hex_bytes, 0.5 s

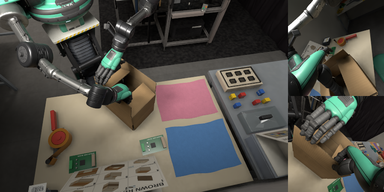R -106 642 360, 0 100 0, 56 0 83, 0, tips 15 40 124, 21 53 126, 4 52 124, -13 50 122, -28 51 110. L -155 616 497, 1 100 1, 68 -1 73, 96, tips 14 36 107, 21 -130 107, 4 -130 109, -13 -131 105, -30 -122 86. Base. Camera 1711, 0 86 51, 100 0 0

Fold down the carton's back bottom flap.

8436E57F08027FF836FFF7FA7F180D8007F17F48008008008008008008008008007FF8007E48008017D500080B7DE8227FA82380F80080D8077FE80F81080880E81D800800800
